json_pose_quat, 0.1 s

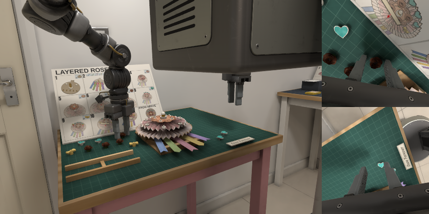R 378 -246 123, 0 0 -100, -97 23 0, 38. L 551 138 16, 0 1 -100, 52 -85 0, 40. Base. Camera -167 301 279, 89 -41 -22, -43 -90 -5
{"right": {"position": [0.378, -0.246, 0.123], "rotation": [0.001, -0.621, 0.784, -0.001], "gripper": 0.038}, "left": {"position": [0.551, 0.138, 0.016], "rotation": [0.003, -0.962, -0.271, -0.001], "gripper": 0.040}, "base": [0.000, 0.000, 0.000]}

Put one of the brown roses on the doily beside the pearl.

{"right": {"position": [0.378, -0.246, 0.122]}, "left": {"position": [0.551, 0.137, 0.016], "gripper": 0.036}}
